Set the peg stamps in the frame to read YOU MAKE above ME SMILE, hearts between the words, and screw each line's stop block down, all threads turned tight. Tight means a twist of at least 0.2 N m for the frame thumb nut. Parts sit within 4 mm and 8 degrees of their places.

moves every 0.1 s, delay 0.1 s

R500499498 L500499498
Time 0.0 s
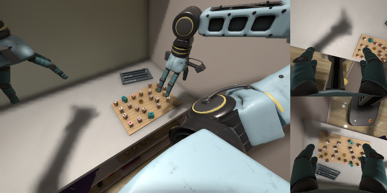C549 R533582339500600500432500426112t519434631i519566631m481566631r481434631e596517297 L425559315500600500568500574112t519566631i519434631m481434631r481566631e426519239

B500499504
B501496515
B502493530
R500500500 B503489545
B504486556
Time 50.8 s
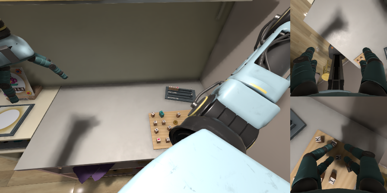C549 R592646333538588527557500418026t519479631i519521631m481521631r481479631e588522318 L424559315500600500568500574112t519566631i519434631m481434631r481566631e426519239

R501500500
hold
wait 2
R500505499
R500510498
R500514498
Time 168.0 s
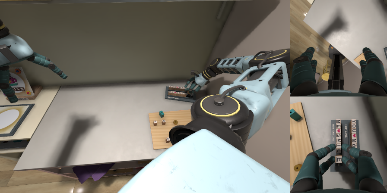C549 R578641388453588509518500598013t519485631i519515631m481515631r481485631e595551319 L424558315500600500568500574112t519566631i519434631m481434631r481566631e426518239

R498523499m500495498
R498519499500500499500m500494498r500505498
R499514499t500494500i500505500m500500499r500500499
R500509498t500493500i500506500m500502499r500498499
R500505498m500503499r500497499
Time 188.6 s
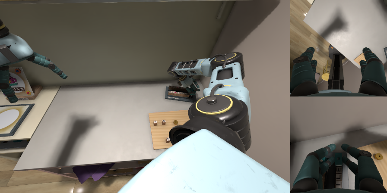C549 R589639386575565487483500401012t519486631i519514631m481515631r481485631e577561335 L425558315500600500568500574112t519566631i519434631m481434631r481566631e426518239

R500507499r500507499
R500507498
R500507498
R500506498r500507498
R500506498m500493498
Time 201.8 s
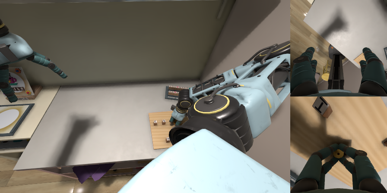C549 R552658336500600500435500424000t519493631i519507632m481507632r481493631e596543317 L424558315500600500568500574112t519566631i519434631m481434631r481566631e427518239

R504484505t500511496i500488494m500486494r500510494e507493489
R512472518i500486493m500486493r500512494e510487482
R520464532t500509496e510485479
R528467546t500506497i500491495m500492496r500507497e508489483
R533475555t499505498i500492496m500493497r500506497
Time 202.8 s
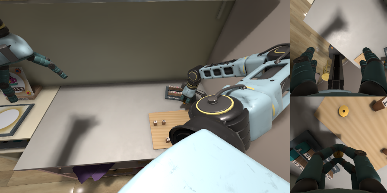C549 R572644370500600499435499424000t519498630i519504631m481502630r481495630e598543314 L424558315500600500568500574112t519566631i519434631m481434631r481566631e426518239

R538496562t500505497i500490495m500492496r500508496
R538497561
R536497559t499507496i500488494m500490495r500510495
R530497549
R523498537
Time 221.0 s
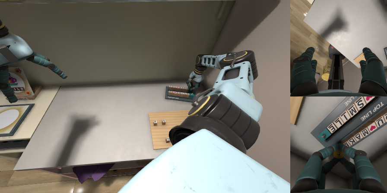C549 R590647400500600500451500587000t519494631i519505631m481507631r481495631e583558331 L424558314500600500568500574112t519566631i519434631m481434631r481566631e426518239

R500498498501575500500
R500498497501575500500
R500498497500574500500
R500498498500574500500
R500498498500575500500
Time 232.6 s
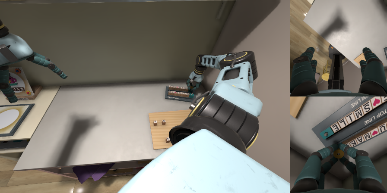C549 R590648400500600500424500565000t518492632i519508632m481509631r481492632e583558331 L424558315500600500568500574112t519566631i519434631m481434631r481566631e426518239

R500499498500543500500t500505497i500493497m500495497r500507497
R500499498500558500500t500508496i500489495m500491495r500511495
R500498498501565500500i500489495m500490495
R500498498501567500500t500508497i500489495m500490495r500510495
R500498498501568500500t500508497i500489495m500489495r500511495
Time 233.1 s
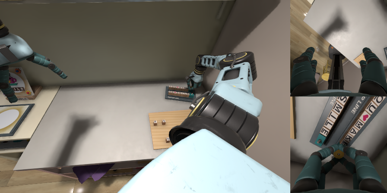C549 R590648400500600500478500598000t518494630i519506630m481507630r481495630e583558331 L424558315500600500568500574112t519566631i519434631m481434631r481566631e426518239

R500498497500569500500i500488495
R500498498500569500500i500488494
R500498498500568500500t500508496
R500498498500568500500
R500498497500568500500
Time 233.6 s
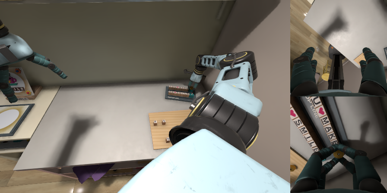C549 R590648400500600500567500574000t519496630i519503629m481507630r481496630e583558331 L424558314500600500568500574112t519566631i519434631m481434631r481566631e426518239

R500498497501569500500
R500498497501569500500
R500498497500569500500
R500498497500568500500
R500498497500568500500
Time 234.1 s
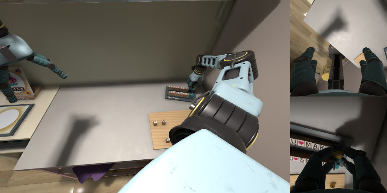C549 R590648400500600500599500488000t519496630i519503629m481507630r481496630e583558331 L424558314500600500568500574112t519566631i519434631m481434631r481566631e426518239

R499498497500568499500
R499498497500569499500
R499498498500569500500
R500498498501565500500i500492496
R500498498501548500500t500502499i500496498m500493497r500506497
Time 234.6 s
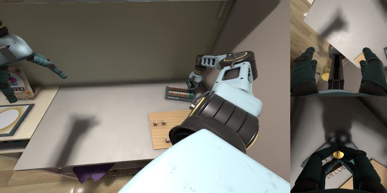C549 R590648400500600500548500412000t519496630i519503629m481507630r481496630e583558331 L424558314500600500568500574112t519566631i519434631m481434631r481566631e426518239

Rt500495500i500505500m500501499r500497499
R500498498500512500500t500490502i500511502m500507501r500491501
Rt500490502i500512502r500491501
R500498497i500511502r500491501
Ri500505501r500496500
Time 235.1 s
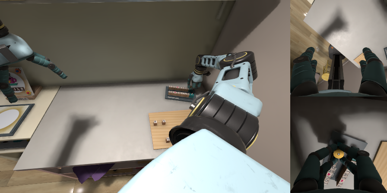C549 R590648400500600500516500401009t519487631i519512631m481513631r481488631e583558331 L424558314500600500568500574112t519566631i519434631m481434631r481566631e426518239

Ri500501500
hold
R500499498500487500500t500491500i500508500m500510500r500491500
R500499498500465500500
R499499498500445500500
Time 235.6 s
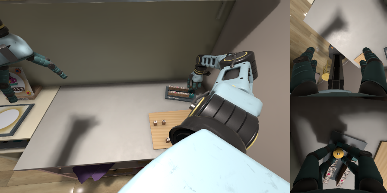C549 R590648400500600500523500403022t519481632i519519631m481518631r481481631e583558331 L424558315500600500568500574112t519566631i519434631m481434631r481566631e426518239

R500498498500433500500
R500498498500428500500
R500498498500426500500
R500499498500425500500
R500499497500425500500
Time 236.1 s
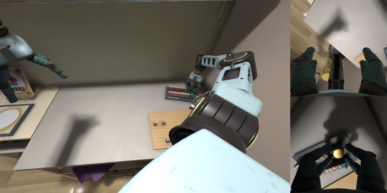C549 R590648400500600500592500461031t519476632i519523631m481524631r481476631e583558331 L424558315500600500568500574112t519566631i519434631m481434631r481566631e426518239

R500499497500425500500
R500499497500425501500
R500498498500425501500
R500498498500426500500
R500498498500426500500
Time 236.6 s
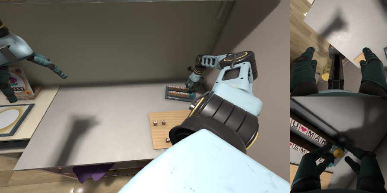C549 R590648400500600500580500560031t519476632i519523631m481524631r481476631e583558331 L424558315500600500568500574112t519566631i519434631m481434631r481566631e426518239

R500499498500425500500
R500499497500425500500
R500499497500425500500
R500498497500425500500
R500498498500425500500
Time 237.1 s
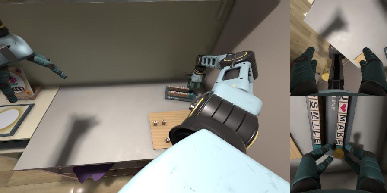C549 R590648400500600500488500599031t519476632i519523631m481524631r481476631e583558331 L424558315500600500568500574112t519566631i519434631m481434631r481566631e426518239

R501498499501436497500
R503498501505456492500
R504498502510474489500
R504497502513485487500
R504496502515490487500e502474498
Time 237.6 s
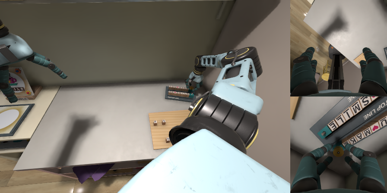C549 R591648401507599508427500568031t519476632i519523631m481524631r481476631e583551331 L424558314500600500568500574112t519566631i519434631m481434631r481566631e426518239

R503495502515491488500e500476498
R502496502513493491500e500483498
R501497500508495494500
hold
hold
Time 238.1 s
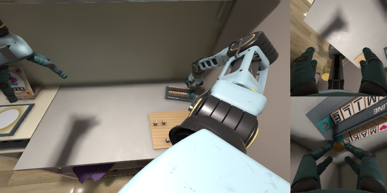C549 R592646403520595526420500560031t519476632i519523631m481524631r481476631e583543330 L424558315500600500568500574112t519566631i519434631m481434631r481566631e426518239

hold
hold
Rt500506500i500495500m500495500r500506500
Rr500510500
Rt500506500i500495500m500495500r500505500
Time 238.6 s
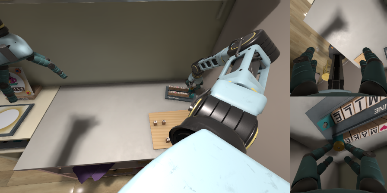C549 R592646403520594526420500559024t519480632i519521631m481521631r481481631e583543330 L424558315500600500568500574112t519566631i519434631m481434631r481566631e426518239

Rt500501500i500500499m500495500r500505500
Rm500495500r500504500
Rt500507498i500491498m500493498r500507498
R500499499t500517493i500475490m500479490r500520490
Rt500526487i500463480m500469480r500531480
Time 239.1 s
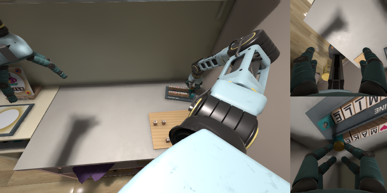C549 R592646403520594526420500559021t519483631i519520631m481509629r481492628e583543330 L424558315500600500568500574112t519566631i519434631m481434631r481566631e426518239

Rt500527486i500461477m500472481r500528481
Rt499525487i500463478m500477484r500523484
Rm500477485r500523485
hold
Rt500525487i500462478
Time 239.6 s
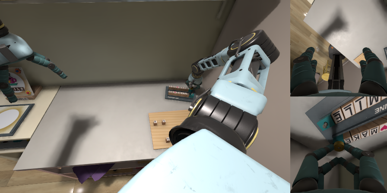C549 R592646403520594526420500559019t518484631i519519631m481505627r481496626e583543330 L424558315500600500568500574112t519566631i519434631m481434631r481566631e426518239

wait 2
R501498498501508500500
R501498498501516500500
R502498497500523500500
R502498497500525500500
R502498497500526500500
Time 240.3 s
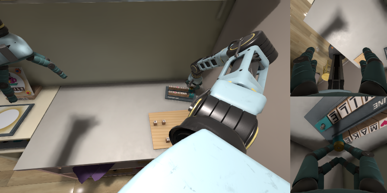C549 R593646403524594523431500572018t518484631i519518631m481506627r481496626e583545331 L424558315500600500568500574112t519566631i519434631m481434631r481566631e426518239

R502498497501526500500
R501498496501527500500
R501498496501527500500
R501498496500527500500
R501498496500526500500
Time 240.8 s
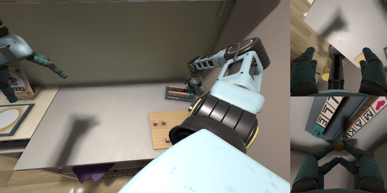C549 R593646401531594513461500592018t518484631i519518631m481506627r481496626e583551331 L424558315500600500568500574112t519566631i519434631m481434631r481566631e426518239

R501498496500526500500
R501498496500525500500
R501498497500519500500
R501498497
hold
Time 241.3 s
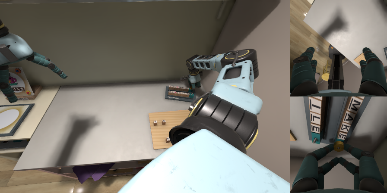C549 R594646400533594502492500600018t518483631i519518631m481506627r481496626e583558331 L424558315500600500568500574112t519566631i519434631m481434631r481566631e426518239

hold
hold
R501498498501507500500
R501498497501514500500
R501498496501520500500i499463478
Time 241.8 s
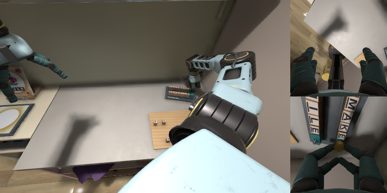C549 R594646400533594501498500600018t518483631i519518631m481506627r481496626e583559331 L424558315500600500568500574112t519566631i519434631m481434631r481566631e426518239

R501498496500522500500
R500498496500523500500
R500498496500523500500i499464478
R500498496500523499500i499464478
R500498496500523499500t501526487i499464478r500523484
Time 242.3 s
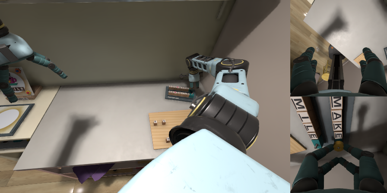C549 R594646399532594491528500596018t518483631i519517630m481506627r481496626e579567332 L425558315500600500568500574112t519566631i519434631m481434631r481566631e426518239

R499497496501523499500i499464478m500477484
R499498496501523500500i499464479m500476484
R499498496501523500500i498464478
R499498496500522500500i498464479r500524484
R499498496500516500500i498464479
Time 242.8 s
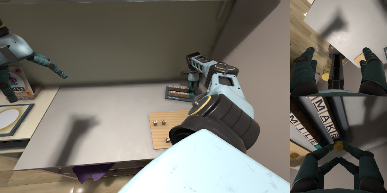C549 R593646398528594482556500583018t518483631i519517630m481505627r481496626e573572335 L424558315500600500568500574112t519566631i519434631m481434631r481566631e426518239

Ri498464479
Ri498464479r500523484
Ri498464479
Ri498464479m500477484
Ri498465479
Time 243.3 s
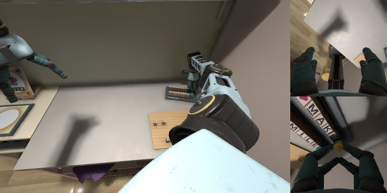C549 R593646397526594479564500577018t518483631i519517630m481506627r481496626e571573335 L424558315500600500568500574112t519566631i519434631m481434631r481566631e426518239

R500498498500499500500t500514495i499480492m500487493r500512493
R500498498500495500500t501500500i500500501m500499500r500499500
R500498499500491500500t500498500i500502500m500502500r500498500
R500498499501488500500t500496500i500504500m500504500r500497500
R500498498501489500500t500494499i500507499m500511501r500489501
Rt500494500i500506500m500513503r500487503
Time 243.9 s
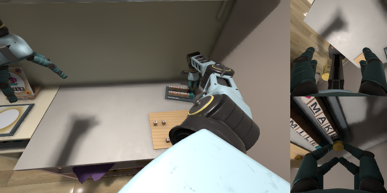C549 R593646398528594482556500583026t518479631i519520631m481509627r481492627e575571334 L424558314500600500568500574112t519566631i519434631m481434631r481566631e426518239

Rt500498500i500503500m500512503r500487503
Rm500508502r500491502
Rm500505501
Rm500503501r500497501
Rr500498501
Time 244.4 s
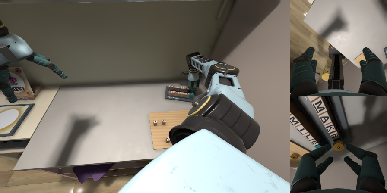C549 R593646398529594483552499585033t518475631i519525631m481524631r481476631e576571334 L424558314500600500568500574112t519566631i519434631m481434631r481566631e426518239

hold
R501499497m500501500
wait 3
R501493497500498500500
R501488497500496500500t500504500i500496500m500496500r500504500
R501485496500490501500t500503499i500496499m500495499r500505499
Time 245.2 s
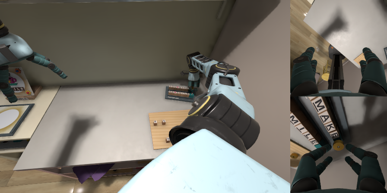C549 R594645398529594484551499586031t518476631i519524631m481524631r481476631e577569333 L424558314500600500568500574112t519566631i519434631m481434631r481566631e426518239

R500486495501484502500t500503500i500497500m500497500r500503500
R499490492501478502500t500503499i500497499m500496499r500504499
R498494489501476503500t500501501i500499501m500500501r500500501
R497498486500475503500t500502499i500497499m500496499r500504499
R497499485500475503500t500499501i500501501m500501501r500499501
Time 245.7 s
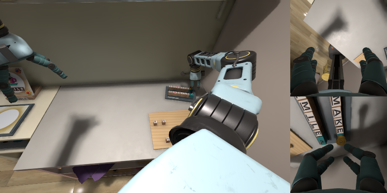C549 R593642396530595493525499597023t518480631i519520630m481520631r481481631e583553332 L424558314500600500568500574112t519566631i519434631m481434631r481566631e426518239

R498499484499475503500
R499499484499475503500i500501501
R499499484499475503500m500501500r500499500
R499499485500475503500
R499499485500475503500
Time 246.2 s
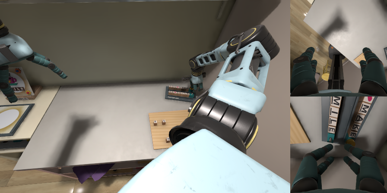C549 R592642391527596503489500599025t518479632i519521631m481521631r481480631e582538331 L424558315500600500568500574112t519566631i519434631m481434631r481566631e426518239

R498499486499475503500
R498499486499474503500
R497500486499474502500
R498500485499474502500
R498500485498475502500
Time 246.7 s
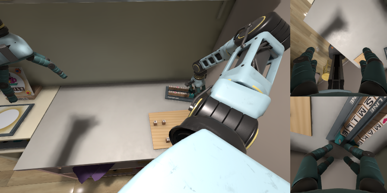C549 R591642386521597511454500589025t518479632i519521631m481521631r481480631e582532328 L424558315500600500568500574112t519566631i519434631m481434631r481566631e426518239

R497499485498475502500
R497499485498475502500
R497499485498475502500
R497499485498475502500
R497499484498474502500
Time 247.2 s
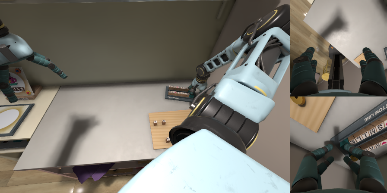C549 R590642381514598515426500568025t518479632i519521631m481521631r481480631e585528324 L424558315500600500568500574112t519566631i519434631m481434631r481566631e426518239

R497500484498474502500
R497500484498474502500
R497500484498475501500
R497499484498475501500
R497499484498475501500
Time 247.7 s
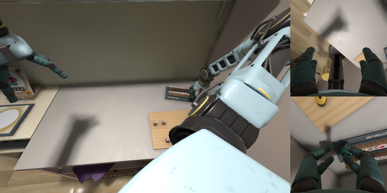C549 R589642375506599516407500537025t518479632i519521631m481521631r481480631e588526320 L424558315500600500568500574112t519566631i519434631m481434631r481566631e426518239

R496499484497474501500
R497500484497474500500
R497500484497474500500
R498500484498475500500
R498499483498475500500
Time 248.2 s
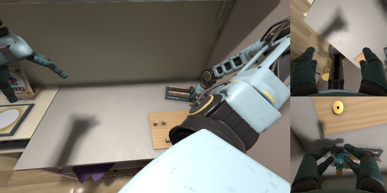C549 R587643369500599514400500502025t518479632i519521631m481521631r481480631e592526315 L424558315500600500568500574112t519566631i519434631m481434631r481566631e426518239

R498499483497475500500
R498499483497474500500
R498499483497474500500
R498500483498474499500
R498500483498475499500e503499495
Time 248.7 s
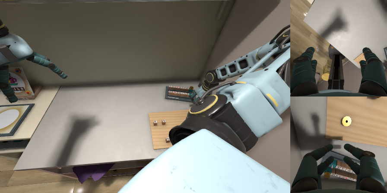C549 R586643362496599509406500466025t518479632i519521631m481521631r481480631e595527311 L424558315500600500568500574112t519566631i519434631m481434631r481566631e426518239

R499500483498475499500
R498499483498475499500
R499499483498474499500
R499499483498474498500
R499499483498474498500
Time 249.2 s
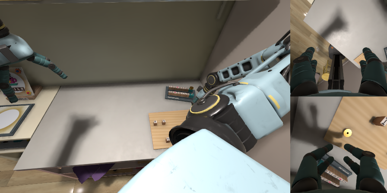C549 R586643356496600505424500435025t518479632i519521631m481521631r481480631e596526308 L424558315500600500568500574112t519566631i519434631m481434631r481566631e426518239

R499499483498475498500
R499500483498475498500
R499500484498475498500
R499500484499474498500
R500503484499475498500
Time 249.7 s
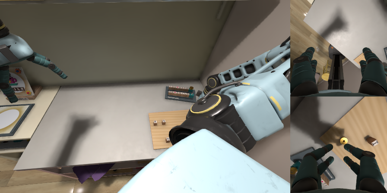C549 R586643350497600501452500412025t518479632i519521631m481521631r481480631e597525306 L424558315500600500568500574112t519566631i519434631m481434631r481566631e426518239

R500512484499475498500
R500521486499476498500
R500525490499482498500
R500523493500488499500
R499516496
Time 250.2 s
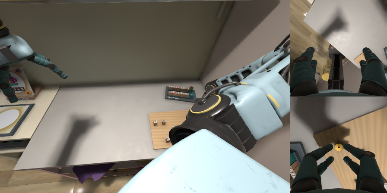C549 R586651345500600500479500402025t518479632i519521631m481521631r481480631e597528309 L424558315500600500568500574112t519566631i519434631m481434631r481566631e426518239

hold
R500502498
hold
hold
hold
hold
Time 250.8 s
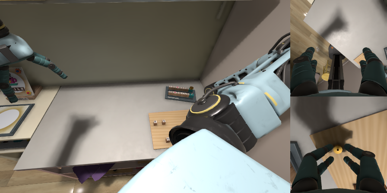C549 R586653345500600500481500402025t518479632i519521631m481521631r481480631e597530310 L424558315500600500568500574112t519566631i519434631m481434631r481566631e426518239

hold
R500500500
hold
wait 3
R500504499t501503499i500497499m500497499r500503499
R500508499t501506498i500492498m500492498r500508498
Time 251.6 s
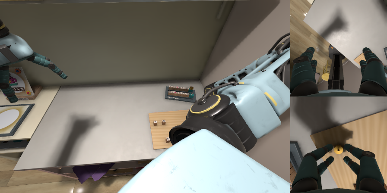C549 R586653345500600500481500402024t518480631i519520631m481520631r481480631e597530311 L424558315500600500568500574112t519566631i519434631m481434631r481566631e426518239

R500511499t500502500i500498500m500498500r500502500
R500512498t500504499i500495499m500495499r500505499
R500510498t500503501i500497501m500497501r500503501
R500507498t500504501
Rt500503501i500497501m500497501r500503501
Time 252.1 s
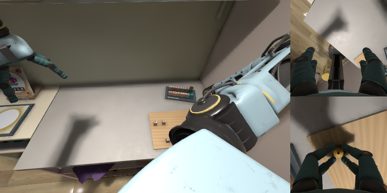C549 R586658345500600500481500402012t519486631i519514631m481514631r481486631e596533313 L424558315500600500568500574112t519566631i519434631m481434631r481566631e426518239

Rt500505500i500496500m500496500r500504500
Rt500506500i500495500m500495500r500505500
Rt500506500i500495500m500495500r500505500
Rt500506500i500495500m500495500r500505500
Ri500495500m500495500r500505500
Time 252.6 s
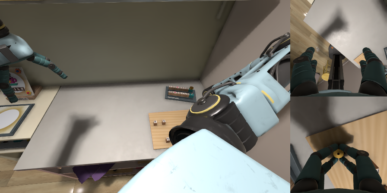C549 R586658345500600500481500402000t519493632i519508631m481509631r481492631e596533314 L424558315500600500568500574112t519566631i519434631m481434631r481566631e426518239

Rt500502499i500497499m500497499r500503499
R500498499t500505497i500493496m500493496r500507496
R500492501t500508496i500488494m500489494r500511494
R500484505t500510496i500486494m500487494r500513494
R500472517
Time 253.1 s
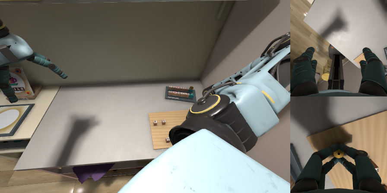C549 R586656346500600500481500402000t519495631i519507631m481506630r481494630e596532312 L424558315500600500568500574112t519566631i519434631m481434631r481566631e426518239

R501464530t500509496i500487494
R501466544
R502474552
R502483557500500500500
R502490558
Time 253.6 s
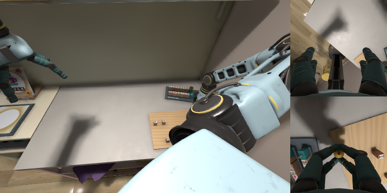C549 R587645363500600500481500402000t519496631i519507631m481506631r481494631e597533312 L424558315500600500568500574112t519566631i519434631m481434631r481566631e426518239

R501493558
R501495555
R501496545
R501497534
R501498520
